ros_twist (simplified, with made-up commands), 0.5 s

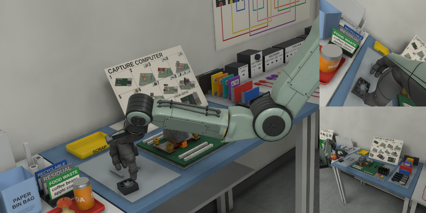R 582 426 871, 1 -2 -100, 99 -16 1, 62, tips 19 15 148, 31 96 150, 8 97 150, -13 48 80. Base. Camera -389 1007 1493, 74 -56 -36, -63 -76 -11

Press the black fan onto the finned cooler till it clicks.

twist: {linear: {x: -0.009, y: 0.016, z: -0.018}, angular: {x: 0.03, y: 0.00, z: 0.02}}
gripper: {position: 0.062}
thumb: {thumb_x: 0.000, thumb_y: 0.000, thumb_z: 0.000}
index: {index_x: 0.000, index_y: 0.000, index_z: 0.000}
middle: {middle_x: 0.000, middle_y: 0.000, middle_z: 0.000}
ring: {ring_x: 0.000, ring_y: 0.000, ring_z: 0.000}
cmd_vel: {linear: {x: 0.000, y: 0.000}, angular: {z: 0.000}}
